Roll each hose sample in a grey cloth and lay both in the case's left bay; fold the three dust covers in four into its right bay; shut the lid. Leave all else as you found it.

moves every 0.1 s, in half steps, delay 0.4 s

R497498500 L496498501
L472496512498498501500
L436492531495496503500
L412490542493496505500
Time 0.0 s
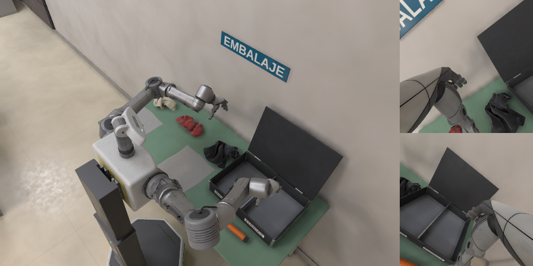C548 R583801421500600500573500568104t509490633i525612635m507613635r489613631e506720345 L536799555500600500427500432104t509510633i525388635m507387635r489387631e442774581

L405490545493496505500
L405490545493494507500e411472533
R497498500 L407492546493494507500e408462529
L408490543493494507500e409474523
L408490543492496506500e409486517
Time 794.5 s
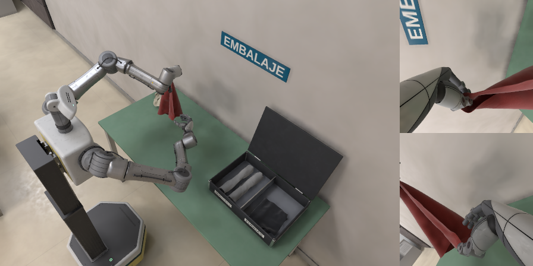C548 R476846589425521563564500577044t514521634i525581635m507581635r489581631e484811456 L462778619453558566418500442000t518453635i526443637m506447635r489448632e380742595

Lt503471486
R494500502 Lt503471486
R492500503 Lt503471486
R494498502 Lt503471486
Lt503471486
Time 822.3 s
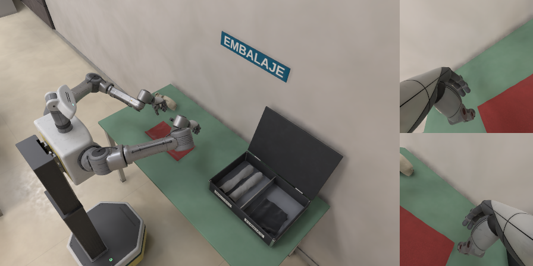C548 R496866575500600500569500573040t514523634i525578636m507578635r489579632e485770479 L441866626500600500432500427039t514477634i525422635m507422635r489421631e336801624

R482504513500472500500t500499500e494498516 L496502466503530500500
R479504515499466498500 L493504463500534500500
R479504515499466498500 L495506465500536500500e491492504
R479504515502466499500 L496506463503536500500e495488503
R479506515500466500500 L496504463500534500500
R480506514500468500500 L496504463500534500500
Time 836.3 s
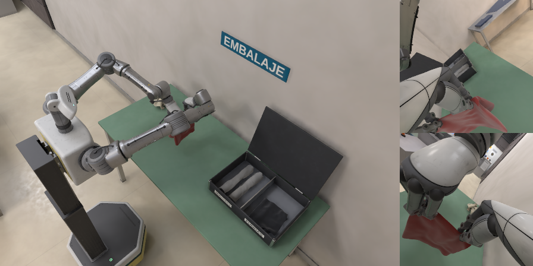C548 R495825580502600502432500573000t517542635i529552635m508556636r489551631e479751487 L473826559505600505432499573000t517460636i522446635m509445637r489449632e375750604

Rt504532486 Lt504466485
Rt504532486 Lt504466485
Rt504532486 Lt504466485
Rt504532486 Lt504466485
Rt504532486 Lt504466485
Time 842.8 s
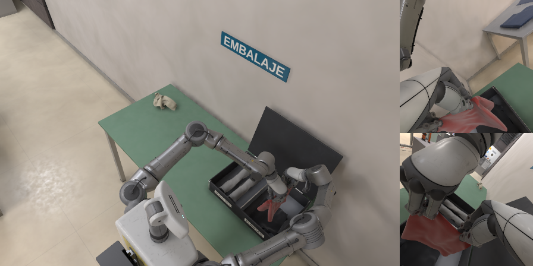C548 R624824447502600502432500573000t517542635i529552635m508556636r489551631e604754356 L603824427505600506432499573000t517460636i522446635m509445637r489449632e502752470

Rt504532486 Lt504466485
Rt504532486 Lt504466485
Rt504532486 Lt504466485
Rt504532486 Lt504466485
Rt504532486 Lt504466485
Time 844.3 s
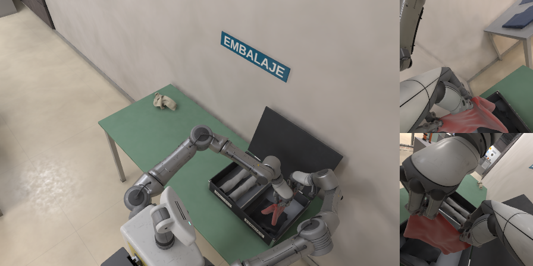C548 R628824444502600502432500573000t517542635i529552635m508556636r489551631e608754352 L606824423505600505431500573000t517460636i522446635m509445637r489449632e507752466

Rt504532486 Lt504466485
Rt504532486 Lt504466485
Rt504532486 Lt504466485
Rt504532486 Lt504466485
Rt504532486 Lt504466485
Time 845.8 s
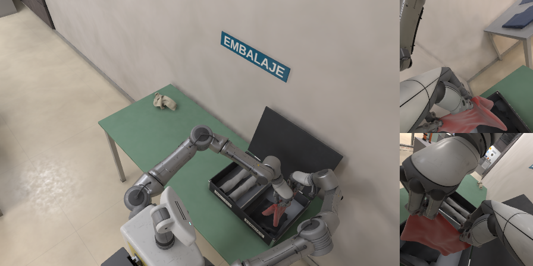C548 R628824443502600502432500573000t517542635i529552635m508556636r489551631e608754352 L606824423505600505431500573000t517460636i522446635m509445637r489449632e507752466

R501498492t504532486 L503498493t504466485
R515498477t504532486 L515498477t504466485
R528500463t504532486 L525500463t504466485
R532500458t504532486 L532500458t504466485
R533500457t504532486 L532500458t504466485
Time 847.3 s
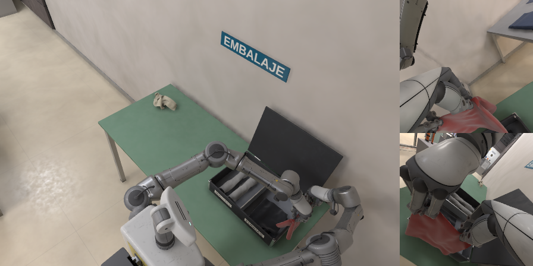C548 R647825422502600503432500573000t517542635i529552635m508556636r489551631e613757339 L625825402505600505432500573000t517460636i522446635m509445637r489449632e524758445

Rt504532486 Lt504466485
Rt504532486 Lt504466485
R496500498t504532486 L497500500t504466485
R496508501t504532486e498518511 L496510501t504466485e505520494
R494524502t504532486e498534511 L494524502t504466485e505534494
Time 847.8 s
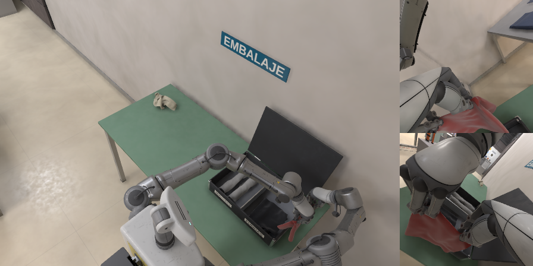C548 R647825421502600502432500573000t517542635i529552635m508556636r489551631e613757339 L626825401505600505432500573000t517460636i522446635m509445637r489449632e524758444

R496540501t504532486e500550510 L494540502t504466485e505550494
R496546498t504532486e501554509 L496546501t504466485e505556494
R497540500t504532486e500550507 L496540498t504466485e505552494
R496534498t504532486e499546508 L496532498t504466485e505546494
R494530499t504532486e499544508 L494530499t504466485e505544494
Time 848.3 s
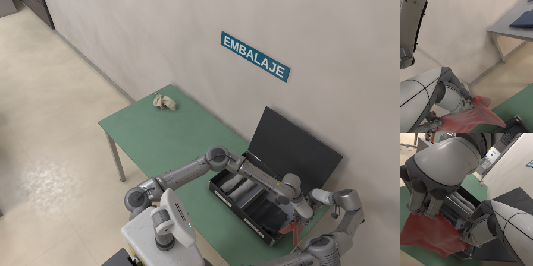C548 R647831421502600502432500573000t517542635i529552635m508556636r489551631e613762339 L626831401505600505432500573000t517460636i522446635m509445637r489449632e525764444

R494524499t504532486e499542508 L493526500t504466485e505540494
Rt504532486e499532508 Lt504466485e504530495
R497500500t504532486 L496500501t504466485
Rt504532486 Lt504466485
Rt504532486 Lt504466485
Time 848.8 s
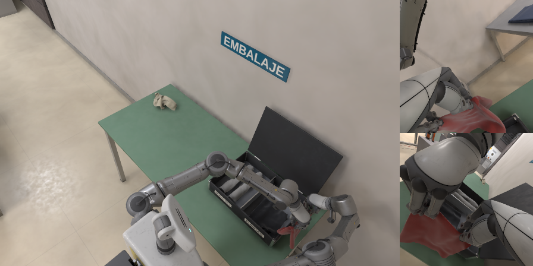C548 R647841421502600502432500573000t517542635i529552635m508556636r489551631e613772339 L626841401505600505432500573000t517460636i522446635m509445637r489449632e525774444

Rt504532486 Lt504466485
Rt504532486 Lt504466485
Rt504532486 Lt504466485
R492500503t504532486 L494500502t504466485
R484508512499502498500t504532486 L485508510499502498500t504466485
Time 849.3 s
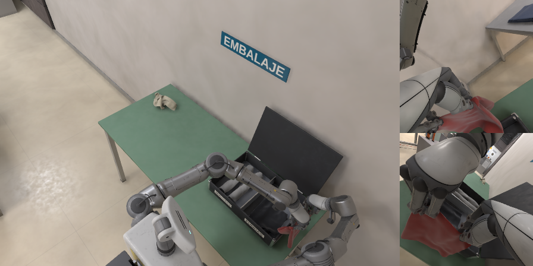C548 R647841421502600502432500573000t517542635i529552635m508556636r489551631e613773339 L626841401505600505432500573000t517460636i522446635m509445637r489449632e524775444

R477516519t504532486 L477516519t504466485
R475520523498500497500t504532486 L473520524497500500500t504466485e487512524
R475520523t504532486 L476520525496500498500t504466485
R476518522499500498500t504532486 L476518522t504466485i499518492
R476518522499500498500t504532486 L476518522499500498500t504466485
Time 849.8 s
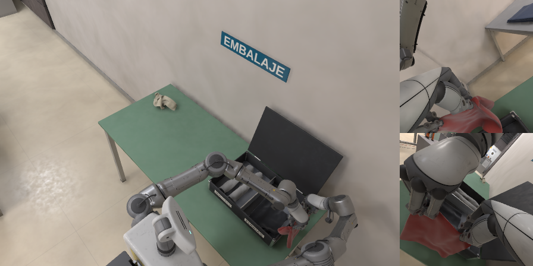C548 R645844424503600502432501573000t517542635i529552635m508556636r489551631e612773340 L623844403506600505432501574000t517460636i522446635m509445637r489449632e523776448

R473520521498500497500t504532486 L475520523497500500500t504466485
R475520523t504532486 L475520523496500498500t504467485
R475518523500500497500t504532486 L475520523t504467485i498518492
R475520523500500497500t504532486 L475520523499500498500t504467485e485512520
R475522523498500497500t504532486 L475522523499500498500t504467485
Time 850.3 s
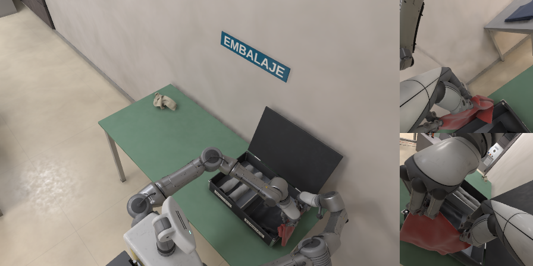C548 R639850430505600499432504573000t517542635i529552635m508556636r489551631e611775344 L618850410507600502432503573000t517460635i523445636m509445637r489449632e518777456

R475526523t504532486 L473526521496500498500t504467485
R473528524498500497500t504532486 L472528527496500498500t504467485
R471528525498500497500t504532486 L474528526t504467485
R473526524498500497500t504532486 L474528526498500497500t504467485
R475526523498500497500t504532486 L472528522t504467485
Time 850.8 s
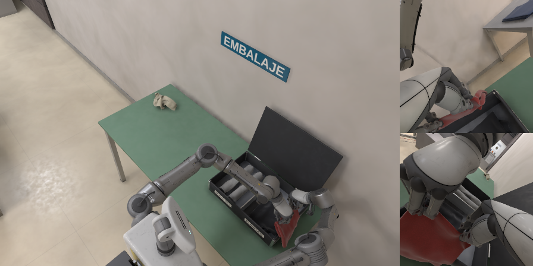C548 R633856436507600498432506573000t517542635i529552635m508556636r489551631e610778350 L612856416509600500432507573000t517460635i524446636m510445637r489449632e512780463

R473528524t504532486 L471528525498500497500t504467485e479524522
R473528524498500497500t504532486 L473528524496500498500t504467485e478526521
R474526526498500497500t504532486 L474528526496500498500t504467485
R473526524498500497500t504532486 L475530523t504467485
R475530523t504532486 L475530523499500498500t504467485
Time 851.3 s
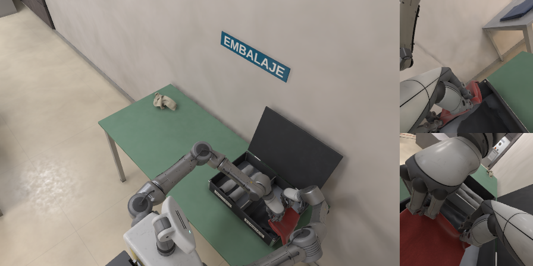C548 R626865443509599496432510573000t517542635i529552635m508556636r489551631e608782356 L605865423512599497433510573000t517460635i524446636m510445637r489449632e506785470

R476530522499500498500t504532486 L476530522t504467485
R475530520t504532486 L476530522499500498500t504467485
R478530521t504532486 L476530522t504467485
R478530521499500498500t504532486 L475532520t504467485
R478526518t504532486 L480526517t504467485
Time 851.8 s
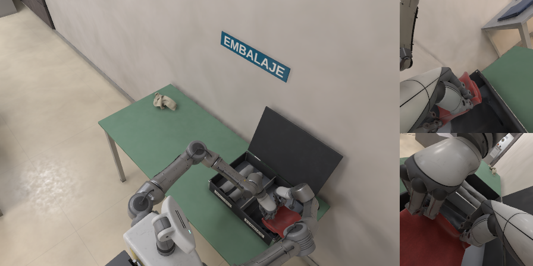C548 R620873450511599493433513573000t517542635i529552635m508556636r489551631e604787364 L599873430513599495433513573000t517460635i524446636m510445637r489449632e500792475

R487514509t504532486 L487514509t504467485e492516503
Rt504532486 Lt504467485e503508498
Rt504532486 Lt504467485
Rt504532486 Lt504467485
Rt504532486 Lt504467485
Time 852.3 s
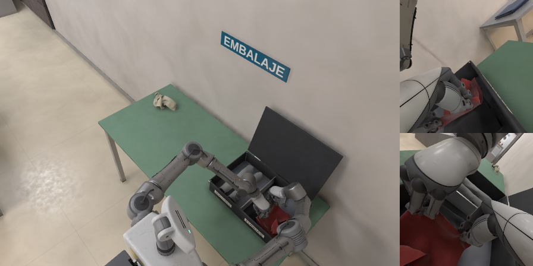C548 R616881455512599492433514572000t517542635i529552635m508556636r489551631e601793369 L594881435514599494433514573000t517460635i524446636m510445637r489449632e495797479

Rt504532486 L497498500499500498500t504467485
R496496498t504532486 L498496497t504467485
R501484492t504532486 L503486493t504467485
R510470486501500502500t504532486 L508472487503500500500t504467485
R512464482502500503500t504532486 L512464482504498502500t504467485
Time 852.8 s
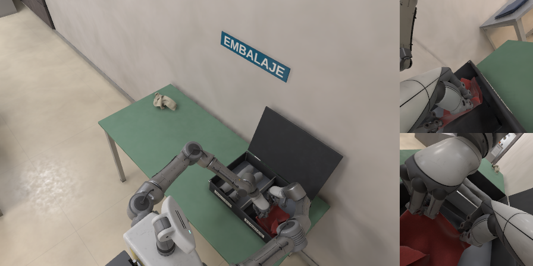C548 R616881455512599492433514573000t517542635i529552635m508556636r489551631e601793369 L594881435514599494433514573000t517460635i524446636m510445637r489449632e495797479

R511464480t504532486 L511464480504498502500t504467485
R512466482504500502500t504532486 L512466482t504467485e520478486
R512466482t504532486 L511466485501500502500t504467485
R510466483501500502500t504532486 L511464485502500503500t504467485
R510464483502500503500t504532486 L510464483504500502500t504467485
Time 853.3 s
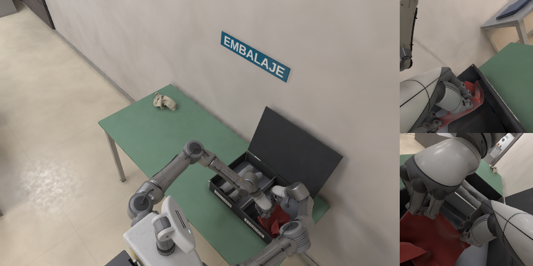C548 R618874452511599494432512573000t517542635i529552635m508556636r489551631e603788365 L597874432513599496432512573000t517460635i524446636m510445637r489449632e498792477

R512464482t504532486 L512464482t504467485
R515464480501500502500t504532486 L513464481503500500500t504467485
R515464480502500503500t504532486 L515464480502500503500t504467485
R515464480t504532486 L515464480502500503500t504467485e521482478
R515464480501500502500t504532486 L515464480t504467485
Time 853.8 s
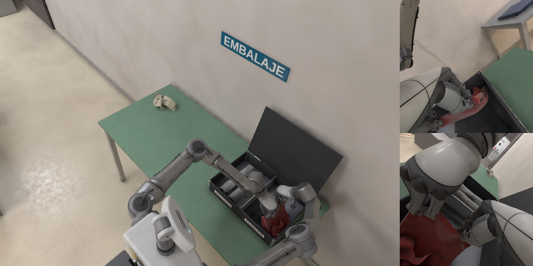C548 R622865448509600496432508573000t517542635i529552635m508556636r489551631e606783359 L601865428512599498432509573000t517460635i524446636m510445637r489449632e502784473

R514464478502500503500t504532486 L513462481503500500500t504467485
R513464481t504532486 L512464479504500502500t504467485
R513464481501500502500t504532486 L512464479t504467485
R510466483501500502500t504532486 L511466485501498502500t504467485
R508468487504500502500t504532486 L508468487502500503500t504467485
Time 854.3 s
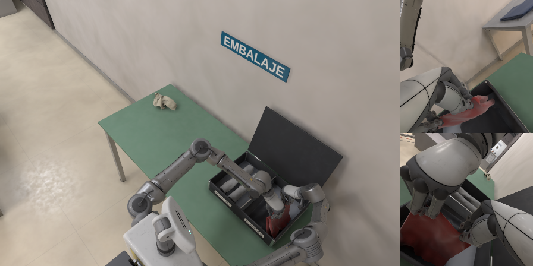C548 R627856443506600499432505573000t517542635i529552635m508556636r489551631e609778353 L606856423509600500432506573000t517460635i524446636m510445637r489449632e506778468

R506470488t504532486 L506470488t504467485
R508470487501500502500t504532486 L506470488503500500500t504467485
R506470488501500502500t504532486 L506470488503500500500t504467485e513484481
R505472489502500503500t504532486 L506470488504500502500t504467485e515488480
R501480492t504532486 L503480493t504467485e511500487
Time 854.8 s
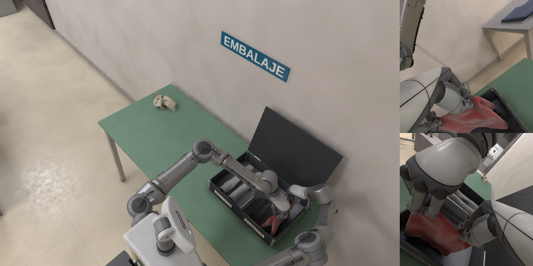C548 R631847439504600501432502573000t517542635i529552635m508556636r489551631e610774348 L610847419507600503432503573000t517460635i524446636m510445637r489449632e510774464

Rt504532486 L499492498t504467485e507508495
Rt504532486 Lt504467485e503506498
Rt504532486 Lt504467485
R497498500t504532486 Lt504467485
Rt504532486 Lt504467485
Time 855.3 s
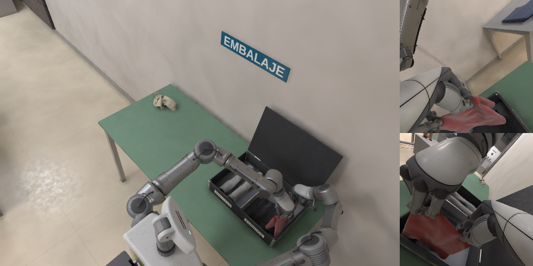C548 R633842436502600503432500573000t517542635i529552635m508556636r489551631e610773346 L612842417506600505432500573000t517460635i524446636m510445637r489449632e512770461

Rt504532486 L496498498t504467485
Rt504532486 Lt504467485
Rt504532486 Lt504467485
Rt504532486 Lt504467485
Rt504532486 Lt504467485
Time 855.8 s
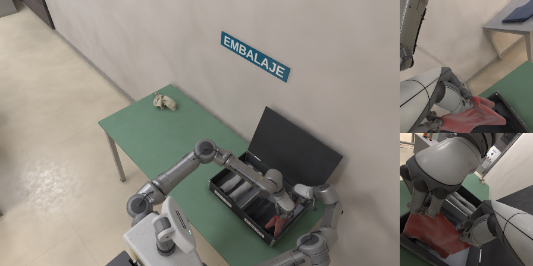C548 R633842436502600502432500573000t517542635i529552635m508556636r489551631e610773346 L612842417506600505432500573000t517460635i524446636m510445637r489449632e512770461

Rt504532486 Lt504467485
Rt504532486 Lt504467485
Rt504532486 Lt504467485
Rt504532486 Lt504467485
Rt504532486 Lt504467485
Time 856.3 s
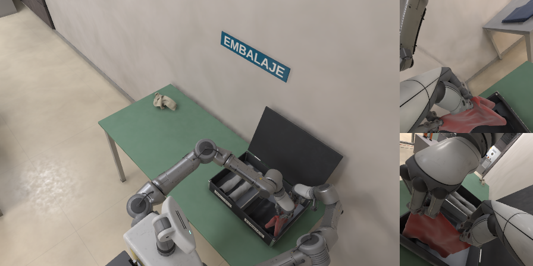C548 R633842437502600502432500573000t517542635i529552635m508556636r489551631e610773346 L612842417506600505432500573000t517460635i524446636m510445637r489449632e512770461

Rt504532486 Lt504467485
Rt504532486 Lt504467485
Rt504532486 Lt504467485
Rt504532486 Lt504467485
Rt504532486 Lt504467485
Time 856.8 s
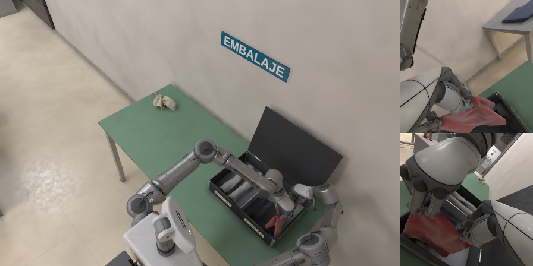C548 R633842437502600502432500573000t517542635i529552635m508556636r489551631e610773346 L612842417506600505432500573000t517460635i524446636m510445637r489449632e512770461

Rt504532486 Lt504467485
Rt504532486 Lt504467485
Rt504532486 Lt504467485
R496500498t504532486 L497500500t504467485
R499510496t504532486 L499510496t504467485
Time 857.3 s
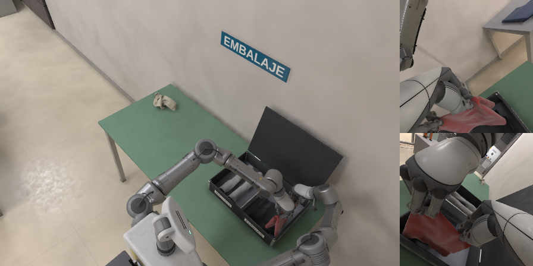C548 R633842437502600502432500573000t517542635i529552635m508556636r489551631e610773346 L612842417506600505432500573000t517460635i524446636m510445637r489449632e512770461

R503522493t504532486 L503522493t504467485
R504526492t504532486 L504526492498500501500t504467485
R503526493t504532486 L503526493t504467485
R494520499t504532486 L494522499t504467485
R487516506t504532486 L487518506t504467485
R485516510t504532486 L485514510t504467485
R485516510499500498500t504532486 L486516512t504467485
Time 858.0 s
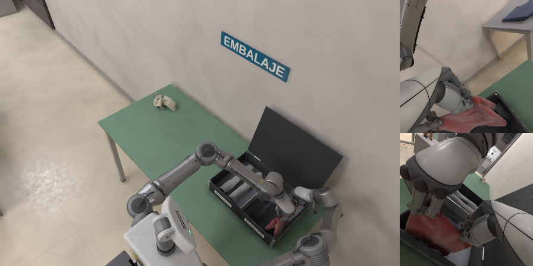C548 R634848435502600502432500573000t517542635i529552635m508556636r489551631e611776346 L613848415505600504432500573000t517460635i524446636m510445637r489449632e514774459

R485514513498500497500t504532486e492508523 L485516513499500498500t504467485
R482514515498500497500t504532486e490506524 L482514515498500497500t504467485
R480512517498500497500t504532486 L480510517498500497500t504467485
R480512517498500497500t504532486 L478512518498500497500t504467485e487512516
R480510517497500495500t504532486 L480512517496500498500t504467485
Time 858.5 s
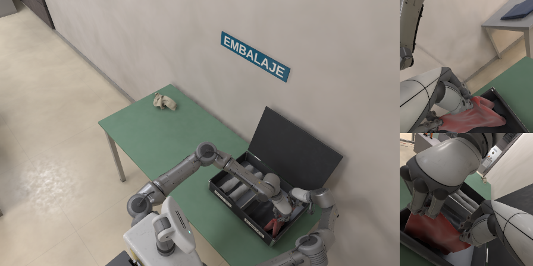C548 R632853438503600501432501573000t517542635i529552635m508556636r489551631e611778348 L610853418505600504432501573000t517460635i524446636m510445637r489449632e512777462

R482512515t504532486 L480514517496498498500t504467485
R480516517498500497500t504532486 L482518515496500498500t504467485
R482520515498500497500t504532486 L482520515498500497500t504467485
R483522514498500497500t504532486 L482522515498500497500t504467485
R480522514498500497500t504532486 L482522515498500497500t504467485
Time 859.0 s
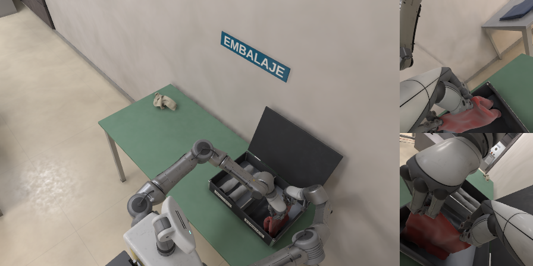C548 R628857442506600499432505573000t517542635i529552635m508556636r489551631e609779353 L606857422508600501432505573000t517460635i524446636m510445637r489449632e507779468

R482522515498500497500t504532486 L482522515498500497500t504467485
R482522515496500498500t504532486 L480522514496500498500t504467485
R482522515t504532486 L480522514496500498500t504467485
R482520515498500497500t504532486 L482522515498500497500t504467485e486522512
R483520514t504532486 L482520515498500497500t504467485
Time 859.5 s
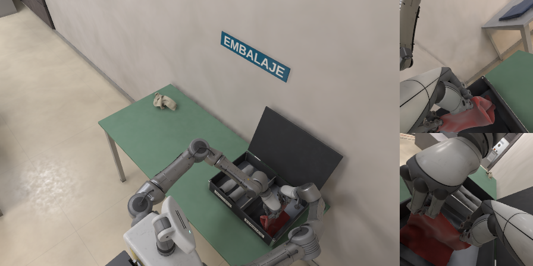C548 R623864447509600496432509573000t517542635i529552635m508556636r489551631e607782358 L602864427511599498432509573000t517460635i524446636m510445637r489449632e503784473

R483520514498500497500t504532486 L482522515t504467485
R482522513498500497500t504532486 L483522514499500498500t504467485
R484522512t504532486 L485522513499500498500t504467485
R484522512499500498500t504532486 L484522512499500498500t504467485
R485520513t504532486 L484520512499500498500t504467485
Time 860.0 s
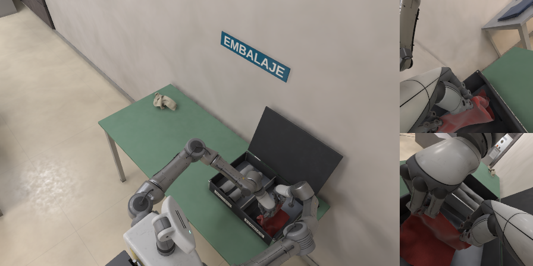C548 R619870451511599494432512573000t517542635i529552635m508556636r489551631e604786364 L598870431513599496432512573000t517460635i524446636m510445637r489449632e498789477

R485520513498500497500t504532486 L484520512499500498500t504467485
R485520513t504532486 L485522513499498498500t504467485
R485520513t504532486 L483522514498498497500t504467485
R485518510499500498500t504532486 L484520512t504467485
R489510505t504532486 L491510504t504467485
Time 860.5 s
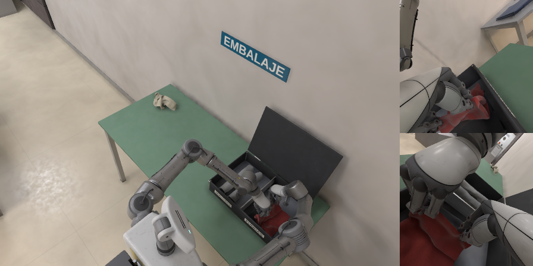C548 R616877455512599492433515572000t517542635i529552635m508556636r489551631e601790369 L594877435515599494433514573000t517460635i524446636m510445637r489449632e494794479

Rt504532486 Lt504467485
Rt504532486 Lt504467485
Rt504532486 Lt504467485
Rt504532486 Lt504467485
Rt504532486 Lt504467485
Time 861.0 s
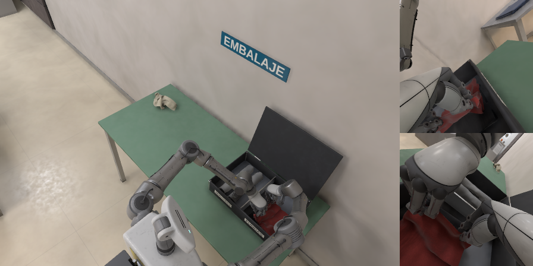C548 R613881458513599491433516572000t517542635i529552635m508556636r489551631e599793372 L592881438516598493432516572000t517460635i524446636m510445637r489449632e491798481

Rt504532486 Lt504467485
R494500502t504532486 L492500503t504467485
R487504509t504532486 L485504510t504467485e495514503
R483508514501500502500t504532486 L482508515501502502500t504467485e489514505
R482510515t504532486 L480510517t504467485e489514505
R480508514503500500500t504532486 L482510515t504467485
R480508514t504532486 L483508514501500502500t504467485
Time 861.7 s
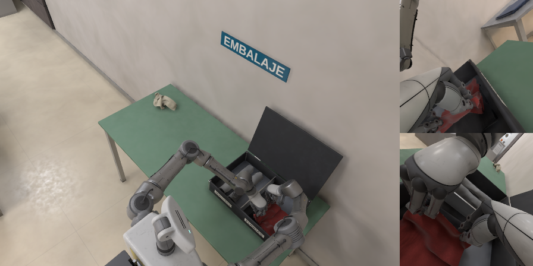C548 R613881458513599491433516572000t517542635i529552635m508556636r489551631e598794373 L591881438516599493432516572000t517460635i524446636m510445637r489449632e490798482

R485506510t504532486 L487504509t504467485
Rt504532486 L493500505t504467485
Rt504532486 Lt504467485
Rt504532486 Lt504467485
Rt504532486 L498498497t504467485
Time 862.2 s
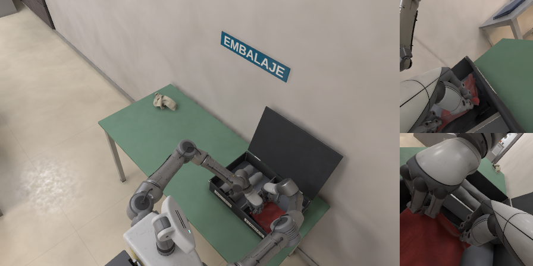C548 R608884463512599492433514572000t517542635i529552635m508556636r489551631e595798376 L587884443515599494433514573000t517460635i524446636m510445637r489449632e487800484

Rt504532486 Lt504467485
R496500498501500502500t504532486 L496500498t504467485
R496506498503500505500t504532486 L496508498504500502500t504467485
R498514497506500505500t504532486 L499516498506500505500t504467485
R499518496506500505500t504532486 L500518497507498507500t504467485
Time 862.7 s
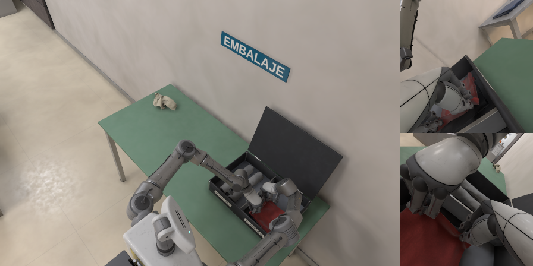C548 R608884464512599492433514573000t517542635i529552635m508556636r489551631e595798376 L586884444514599494433514573000t517460635i524446636m510445637r489449632e486800484

R498516494506500505500t504532486 L498516497507498507500t504467485
R495508496t504532486 L498508497t504467485
Rt504532486 L496500498502500499500t504467485
Rt504532486 Lt504467485
Rt504532486 Lt504467485
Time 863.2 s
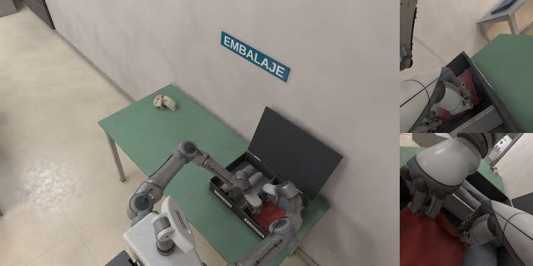C548 R608888464507600497432507573000t517542635i529552635m508556636r489551631e596803374 L586888444510600499432507573000t517460635i524446636m510445637r489449632e490799482

Rt504532486 Lt504467485
Rt504530487i492486494m498489495r500501500 Lt504468487i497516493m496512494r500499500
Rt502518493i494493497m498496497r500506500 Lt502480492i499507497m497504496r500494500
Rt500501498i496507500m498506499r500512501 Lt500497497i502494500m498494498r500488501
Rt499493499i497515502m499510499r500508499 Lt499505499i504488501m500486500r500490500
Rt499492499i499516500m500511499r500509500 Lt499508500i502488499m499489499r500491499
